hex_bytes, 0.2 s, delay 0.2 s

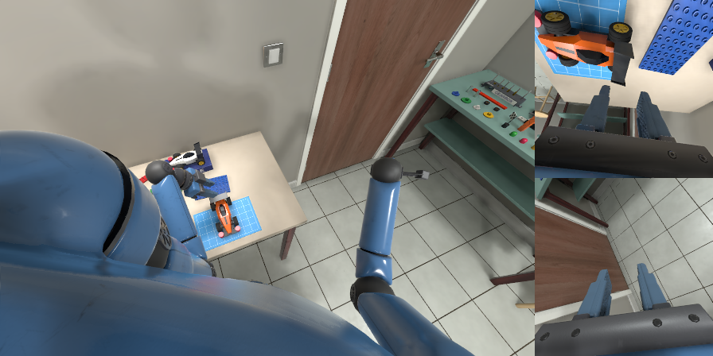R 438 628 424, 52 73 43, 8 46 -88, 39. L -215 705 413, 47 85 24, -36 -6 93, 40. Base. Camera 837, 0 83 55, 100 0 0

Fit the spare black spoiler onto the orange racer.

8008008008008008009727B085E7C57987EF83E943800800800
